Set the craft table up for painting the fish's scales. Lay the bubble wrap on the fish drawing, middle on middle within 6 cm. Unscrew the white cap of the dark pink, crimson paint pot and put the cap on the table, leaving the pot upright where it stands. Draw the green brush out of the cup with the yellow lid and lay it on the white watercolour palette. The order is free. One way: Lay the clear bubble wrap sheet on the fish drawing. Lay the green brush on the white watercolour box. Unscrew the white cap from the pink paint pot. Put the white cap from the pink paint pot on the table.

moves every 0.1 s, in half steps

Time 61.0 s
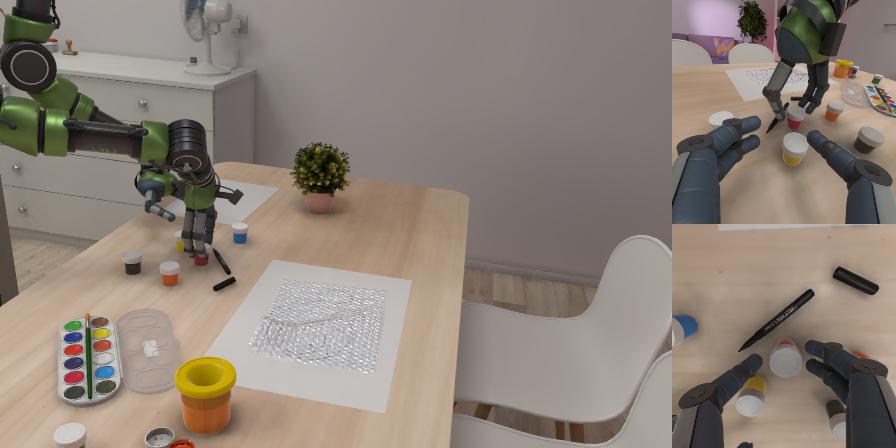C523 R442633531500600500485500401046t500468646i512531646m488531647e361556484 L427626554566529431428499431050t500534645i512467646m488467646e345555571

hold
hold
R494498499t500507500i500493500m500493500
R490498500t500512500i500488500m500488500
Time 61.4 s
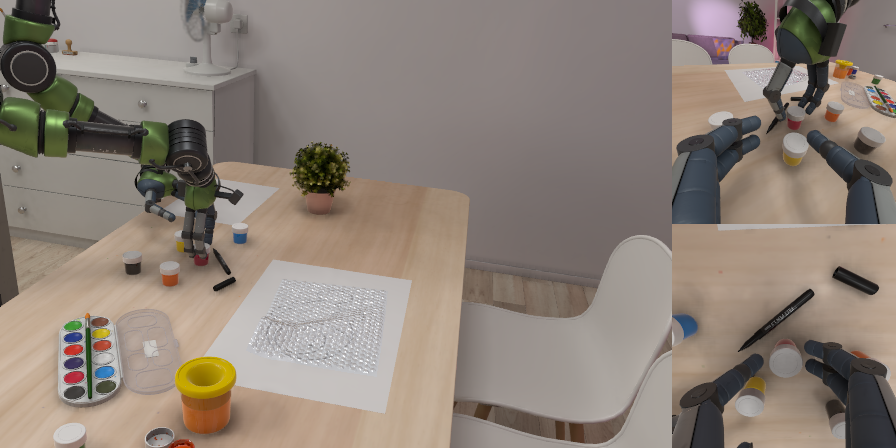C523 R441633531500600500485500401041t500470646i512528647m488529647e361556484 L428626554566529431428499431050t500534645i512467646m488467646e345555571

R490498500t500512500m500488500
R494498499t500509498i500494499m500493499
R496500499t500518492i500487495m500486495
Rt500529485i500478491m500478490
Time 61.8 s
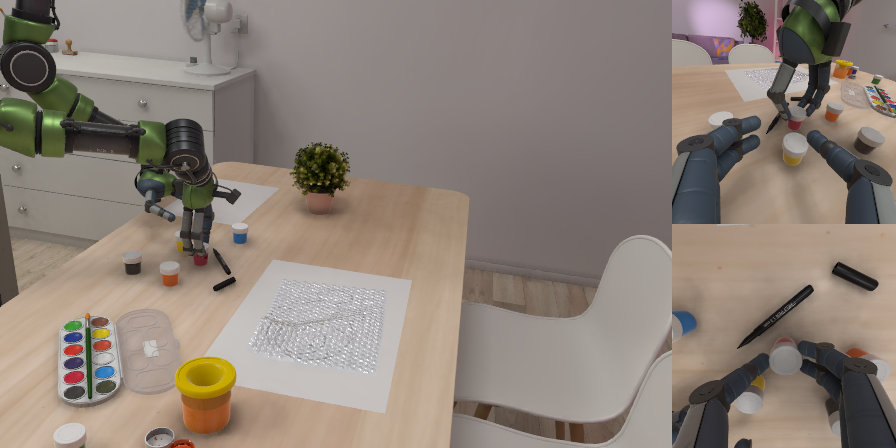C523 R441633531500600500485500401028t500478645i512523646m488523647e360556484 L428626554566529431428499431050t500534645i512467646m488467646e345555571

Rt500529486i500477491m500476490
Rt500529486i500474490m500474489
Rm500473489
hold
R498506500
R498514499
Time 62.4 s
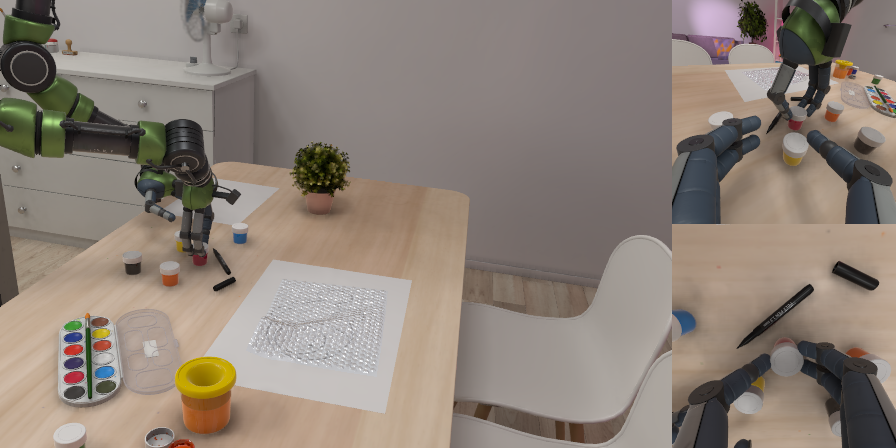C523 R441634531500600500485500401027t500479644i512523646m488524646e360556484 L428626554566529431428499431050t500534645i512467646m488467646e345555571

R498518499
R498522499500498500500
R498520499500488502500
R495520497500476502500t500530486i500476491m500475491
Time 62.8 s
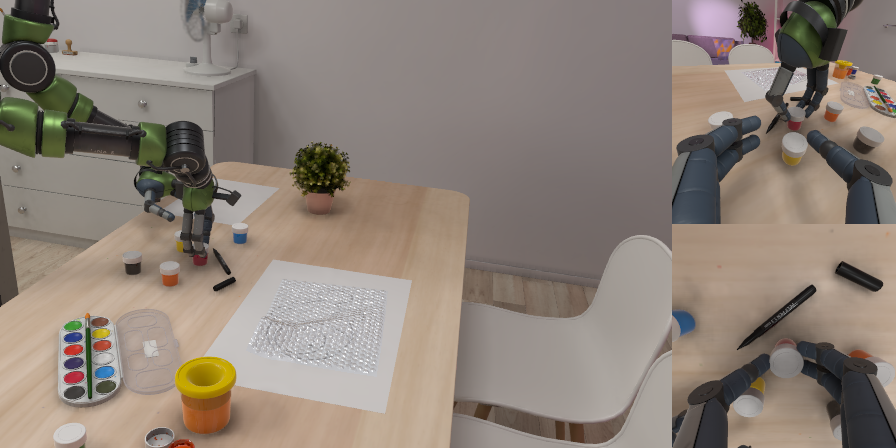C523 R441634532501600500487500401026t500479644i512522646m488523646e361556484 L427626554566529431428499431050t500534645i512467646m488467646e345555571

R495520497500458502500
R495518497500442500500
R493518498500424500500
R493520498500412500500
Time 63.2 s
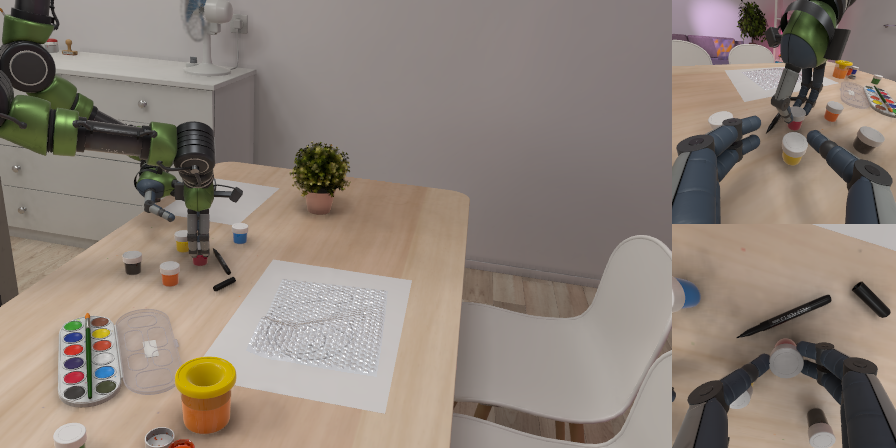C523 R441634532501600500519500402026t500479644i512522645m488523646e366554486 L427626554566529431428499431050t500534645i512467646m488467646e345555571

R493520498500404502500
R493520496499402502500
R493520496499400502500
R493520496499400502500
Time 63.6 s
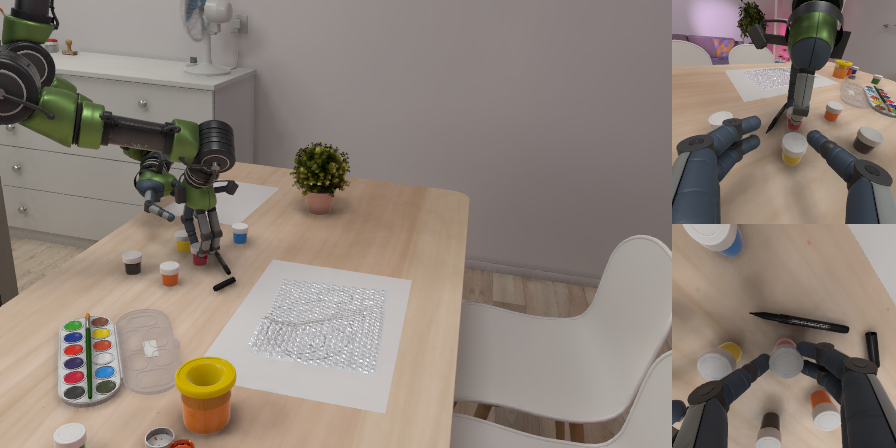C523 R440634532502600500570499429026t500479644i512522645m488523646e376550490 L427626554566529431428499431050t500534645i512467646m488467646e345555571

R492520494501400504500
R494520493501402504500
R494520493499402502500
R494520493499402502500
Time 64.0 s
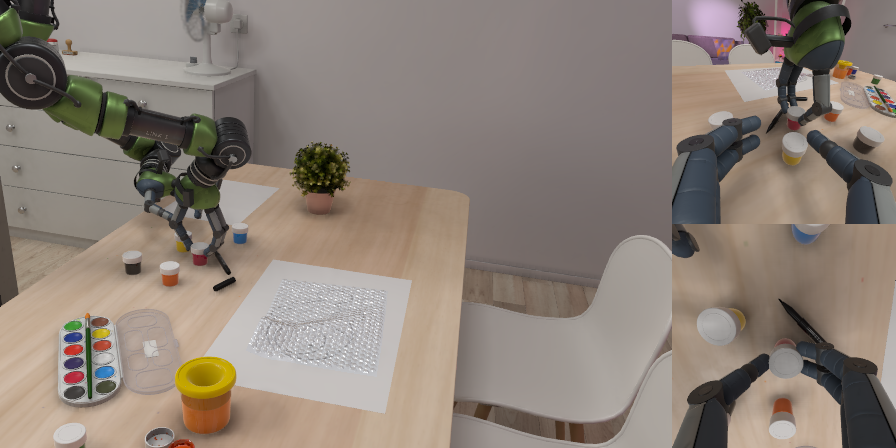C523 R440634532501600501598499481026t500478644i512521645m488523645e384545496 L427626554566529431428499431050t500534645i512467646m488467646e345555571

R494520493499400502500
R494520493499400502500
R494520493499400502500
R494520493498402500500
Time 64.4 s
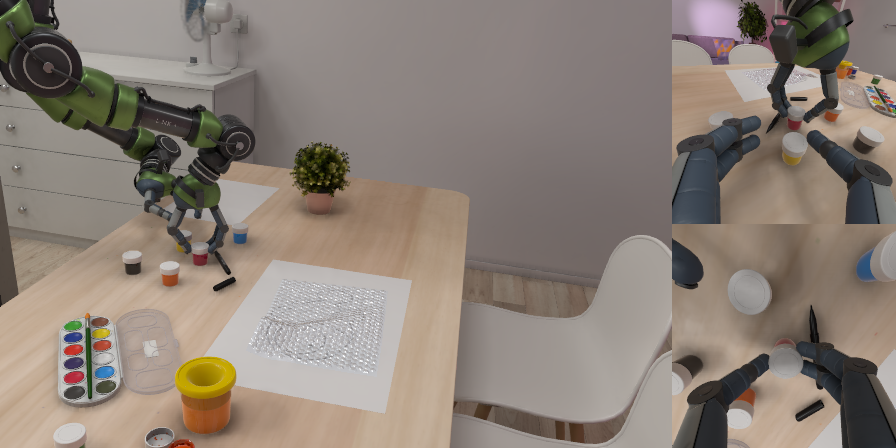C523 R440634531501600501592499540026t500478644i512521645m488523645e387542501 L427626554566529431428499431050t500534645i512467646m488467646e345555571

R496520493498402500500
R496520493498402500500
R496520493498400500500
R496520493498400500500
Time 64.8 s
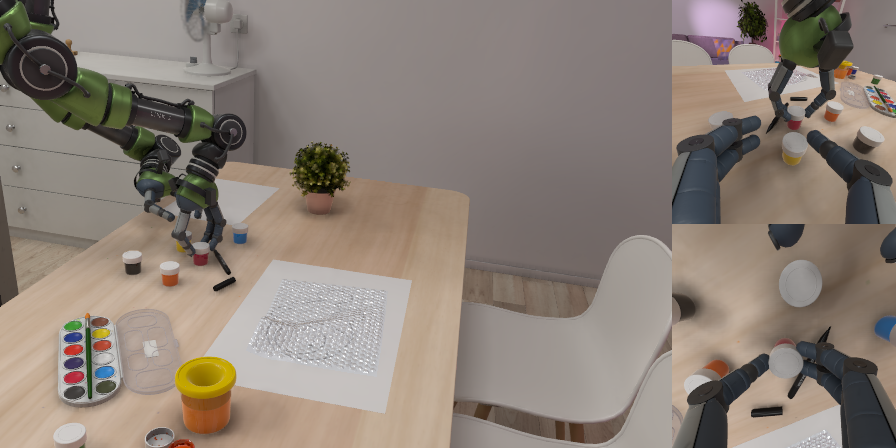C523 R440634531501600501553499585026t500478644i512521645m488523645e382544503 L427626554566529431428499431050t500534645i512467646m488467646e345555571

R496520493498400500500
R496522493498402500500
R496522493498402500500
R497522495498402500500
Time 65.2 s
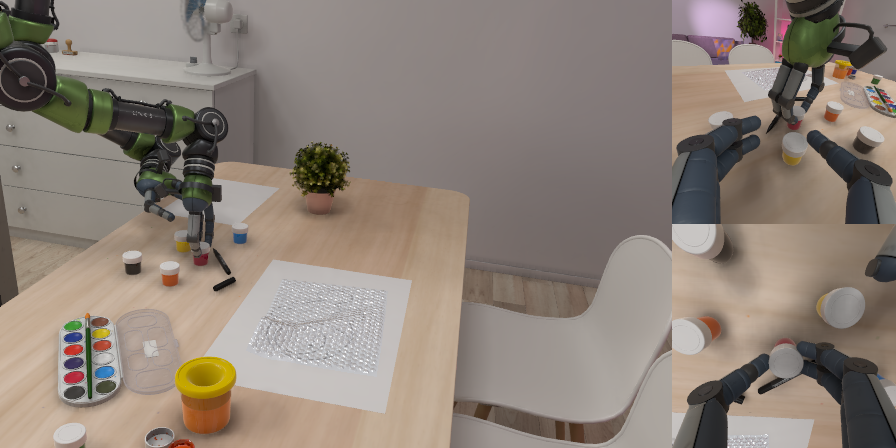C523 R440634531500600501496499600026t500478644i512522645m488523645e374549500 L427626554566529431428499431050t500534645i512467646m488467646e345555571

R499522494498400500500
R499522494498400500500
R497522497498400499500
R497522497498402499500
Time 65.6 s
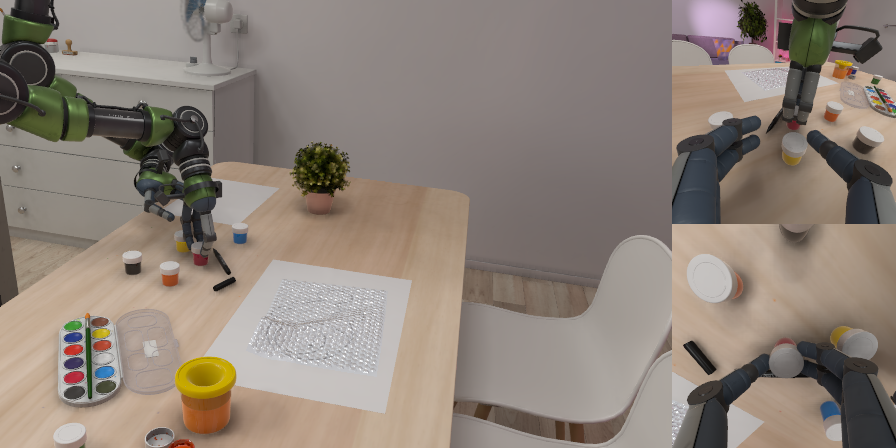C523 R441634530500600501439499580026t500479644i512522645m488523645e365553494 L427626554566529431428499431050t500534645i512467646m488467646e345555571

R497522497498402499500
R497522497498402500500
R497522497498400500500
R497522497500402500500
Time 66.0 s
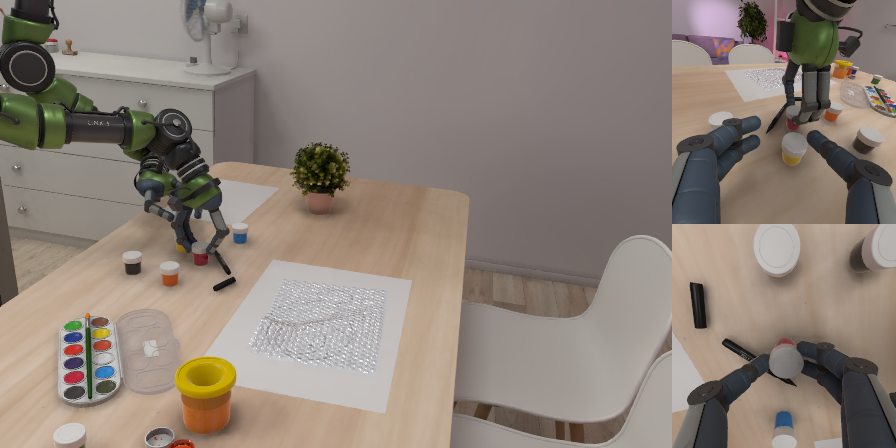C523 R441634531499600500405499531026t500479644i512522645m488523645e357556488 L427626554566529431428499431050t500534645i512467646m488467646e345555571

R495522497500412498500
R495522497500424498500
R495522497500440498500
R495522497500454500500
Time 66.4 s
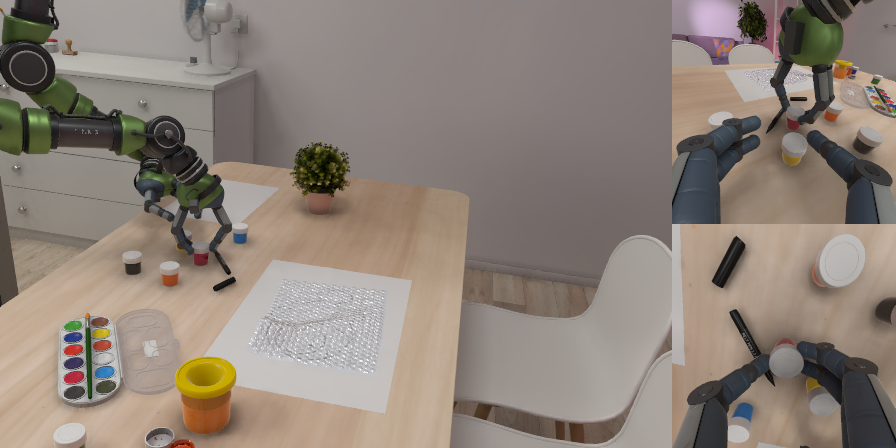C523 R441634531500600500401500483026t500479644i512522645m488523645e353557484 L427626554566529431428499431050t500534645i512467646m488467646e345555571

R495520497500474500500
R495516495
R495508495
R495498495
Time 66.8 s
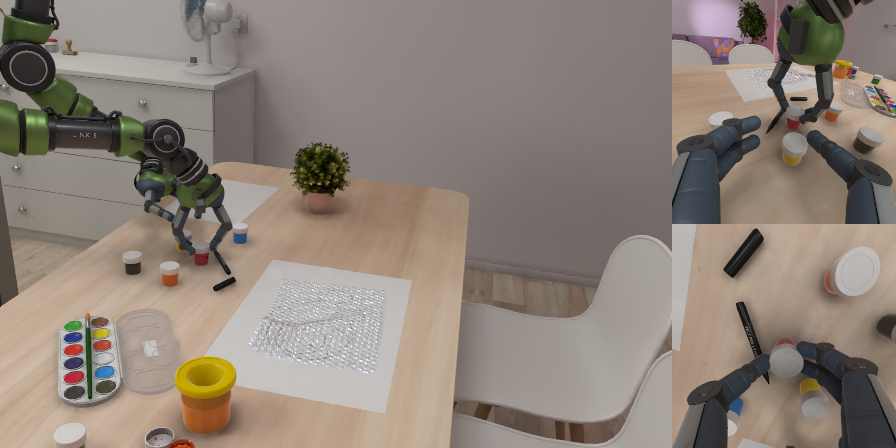C523 R441634531500600500404500472027t500478644i512522645m488523645e352557483 L427626554566529431428499431050t500534645i512467646m488467646e345555571

R495488495
R495480497
R498474499
R498478500
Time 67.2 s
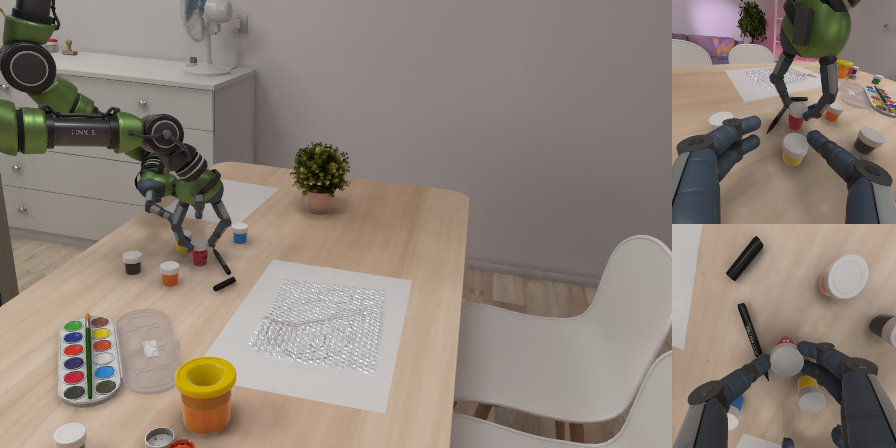C523 R441631531500600500404500472027t500479644i512523646m488524646e351558483 L428626554566529431428499431050t500534645i512467646m488467646e345555571

R498486500
hold
hold
hold
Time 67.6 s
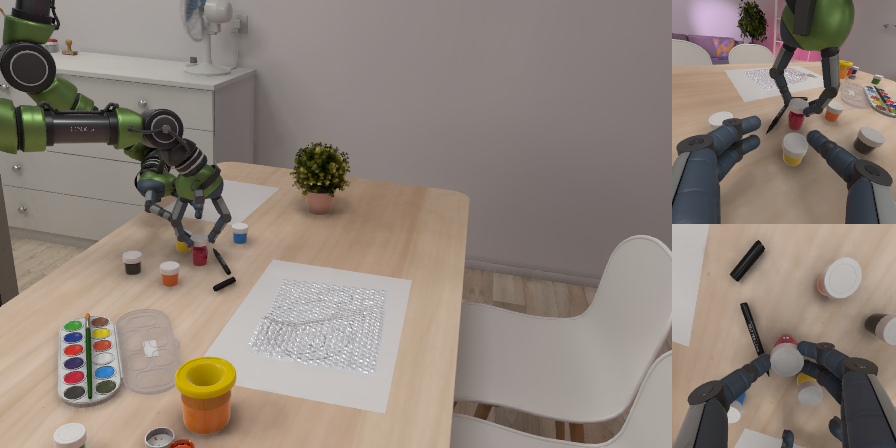C523 R441629531500600500404500472027t500479644i512523646m488524646e351558482 L428626554566529431428499431050t500534645i512467646m488467646e345555571

R498500499
hold
hold
R498500499
hold
Rt500529486i500474490m500473490
R500500498
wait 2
R513486501
